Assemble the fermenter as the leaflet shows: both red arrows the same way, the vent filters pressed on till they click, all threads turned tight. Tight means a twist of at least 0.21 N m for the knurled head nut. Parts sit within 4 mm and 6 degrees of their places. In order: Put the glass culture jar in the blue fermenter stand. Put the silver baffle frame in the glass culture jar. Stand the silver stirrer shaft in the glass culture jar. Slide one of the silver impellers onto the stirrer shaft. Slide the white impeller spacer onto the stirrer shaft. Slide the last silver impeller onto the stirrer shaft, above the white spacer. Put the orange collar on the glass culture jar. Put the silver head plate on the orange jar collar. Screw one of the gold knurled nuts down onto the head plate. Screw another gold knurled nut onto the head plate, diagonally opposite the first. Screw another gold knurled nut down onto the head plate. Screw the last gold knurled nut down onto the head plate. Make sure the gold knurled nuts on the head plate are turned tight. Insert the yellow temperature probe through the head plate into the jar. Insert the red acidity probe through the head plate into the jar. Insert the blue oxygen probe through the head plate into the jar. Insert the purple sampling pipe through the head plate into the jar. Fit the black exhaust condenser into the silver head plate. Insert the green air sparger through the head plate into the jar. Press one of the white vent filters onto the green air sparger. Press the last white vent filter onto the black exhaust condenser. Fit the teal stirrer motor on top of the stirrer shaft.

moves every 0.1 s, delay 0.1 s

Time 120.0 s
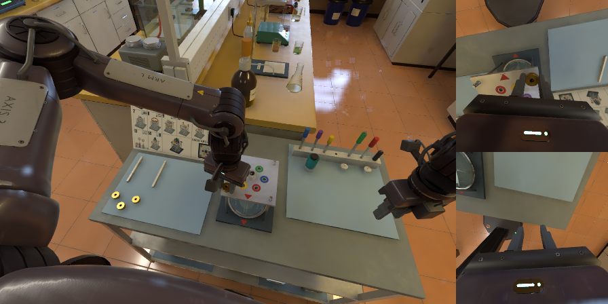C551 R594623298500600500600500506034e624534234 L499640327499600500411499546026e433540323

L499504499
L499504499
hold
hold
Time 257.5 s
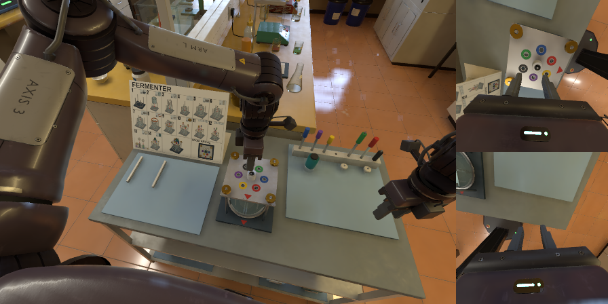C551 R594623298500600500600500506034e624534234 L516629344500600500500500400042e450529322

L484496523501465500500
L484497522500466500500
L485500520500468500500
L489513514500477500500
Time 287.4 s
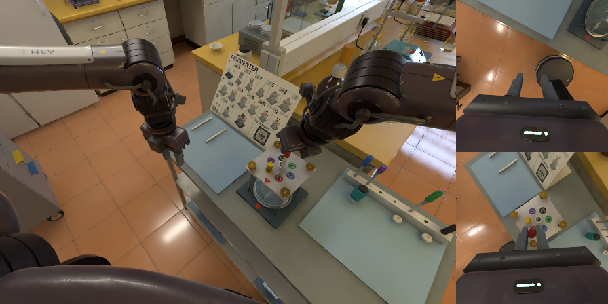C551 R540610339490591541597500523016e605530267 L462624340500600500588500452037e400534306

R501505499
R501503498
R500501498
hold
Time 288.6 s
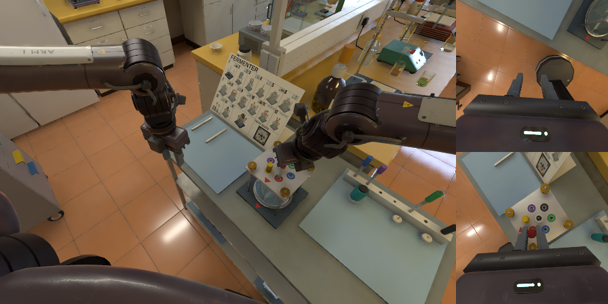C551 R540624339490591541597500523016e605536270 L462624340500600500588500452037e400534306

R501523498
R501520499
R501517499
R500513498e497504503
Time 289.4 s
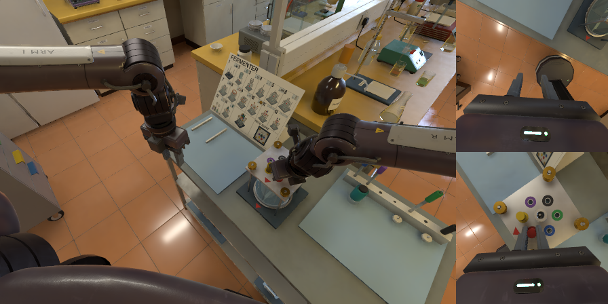C551 R540639339490591541597500523016e604544272 L462624340500600500588500452037e400534306

hold
hold
R501489498
R501479498
R500472499
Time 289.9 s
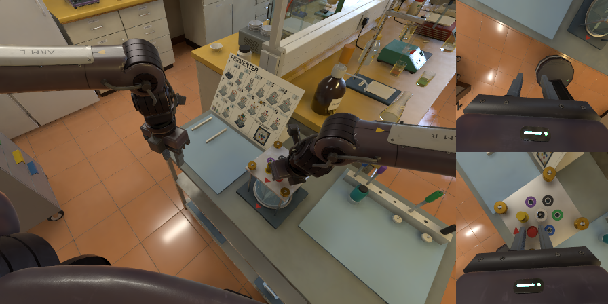C551 R540637339490591541597500523026e604543272 L462624340500600500588500452037e400534306

R503470499
R516475503501500500500
R531485507502500501500e515493483
R546496511503500501500
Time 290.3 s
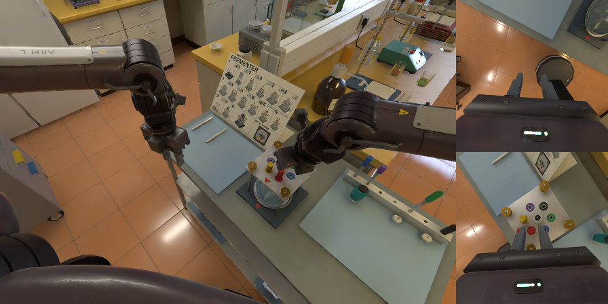C551 R543626340490590542597499523026e607538269 L462624340500600500588500452037e400534306

R556504514503500501503
R560508515503500501500
R560509515504500501504e516509479
R559508515504500501500e513507481
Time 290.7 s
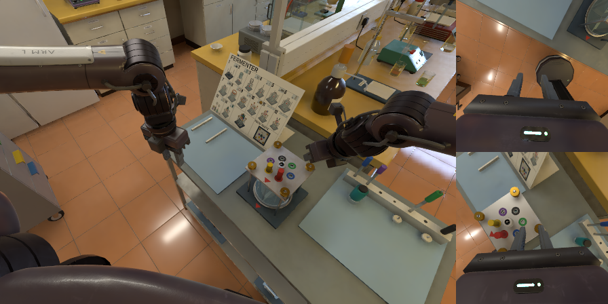C551 R563626345489589545597500523026e616540257 L462624340500600500588500452037e400534306

R559506515504500501505e509509487
R559507515504500501500e506508491
R558508515504500501500
R559508515503500500500
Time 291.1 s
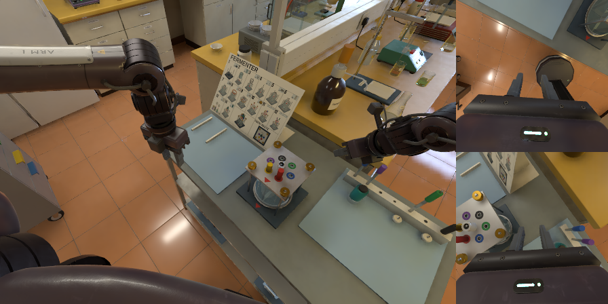C551 R589630352488586550597500524031e621543250 L462624340500600500588500452037e399534306

R557507515503500500500
R550508513504500501503
R540510510
R524512506502501500500
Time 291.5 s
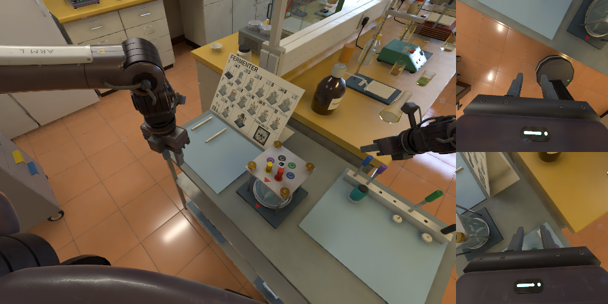C551 R617634359486583554597500524034e621548250 L462623340500600500588500452037e399533306

R509513502e496506510
R502509499e495504507
hold
hold
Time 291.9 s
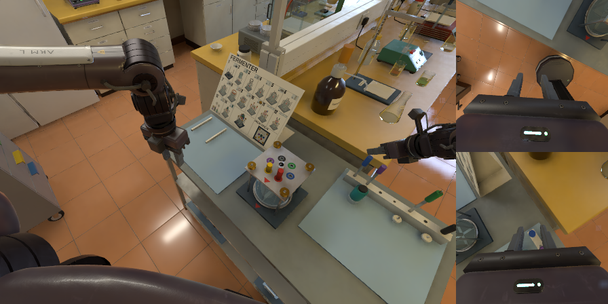C551 R624640361486582556597500523034e620551253 L461624340500600500588500452037e399534306

hold
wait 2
R498499499
hold
R498499499
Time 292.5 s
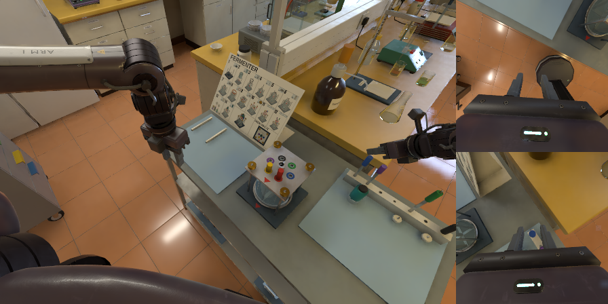C551 R624640361487582556597500523034e620551253 L461624340500600500588500452037e399534306

hold
hold
hold
R500507499
R500516499
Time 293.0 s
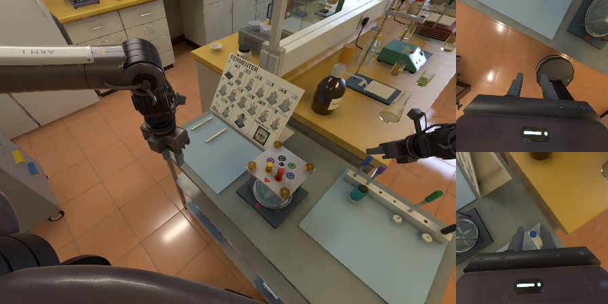C551 R624640361487582556597500523034e620551253 L462624340500600500588500452037e399534306

R499521499
R500521499
R500518498
R499512498
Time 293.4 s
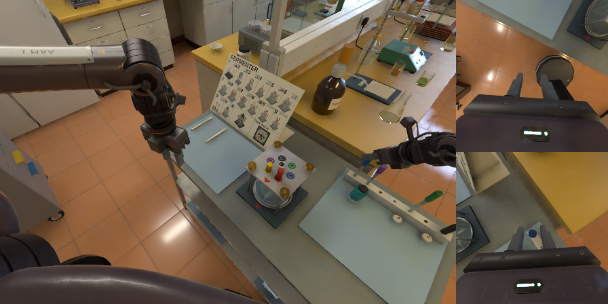C551 R624649361486582556597500523034e618556255 L462624340500600500588500452037e399534306

R499506498
hold
R500499499
R500499499500499500466
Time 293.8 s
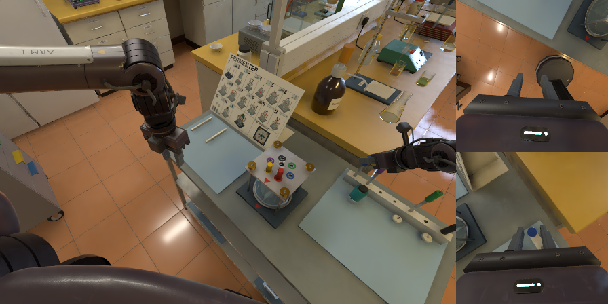C551 R624652361487582556597500523034e618558256 L461624340500600500588500452037e399534306

hold
hold
hold
hold
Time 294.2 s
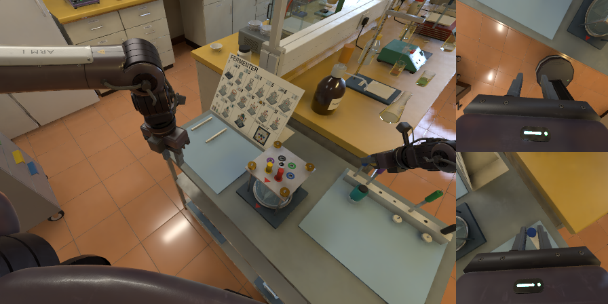C551 R624652361486582556597500524023e617558256 L462624340500600500588500452037e399534306

hold
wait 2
R499488499
R499477499
R499470498
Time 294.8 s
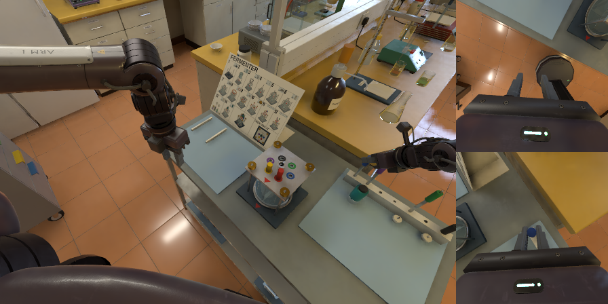C551 R624651361486582556597500524016e618557255 L461624340500600500588500452037e399534305

R499466498e502482497
R500461499e502479497
R499457499e502480495
R494450497e502477492
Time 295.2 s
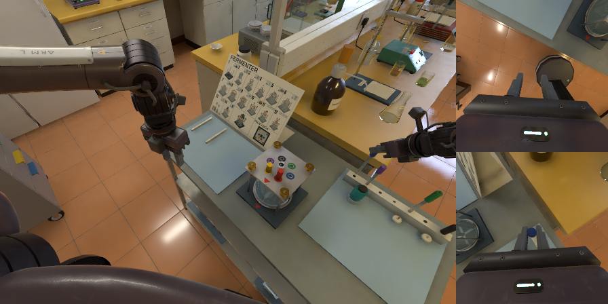C551 R624639361486582556597500524016e620549252 L461624340500600500588500452037e399534306

R487444496
R469452491
R452466486
R443478483
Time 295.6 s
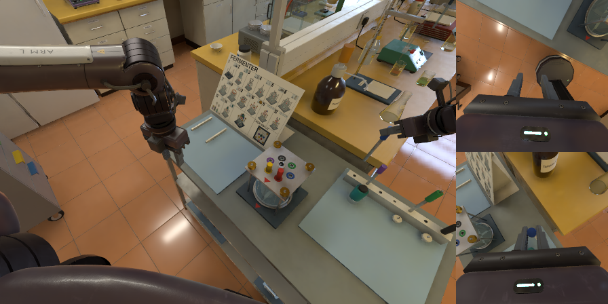C551 R620616360486582556597500524016e622539246 L461623340500600500588500452037e399533306

R440484483e499491498
R439487483e497490502
R439487482e495490506
R439486482
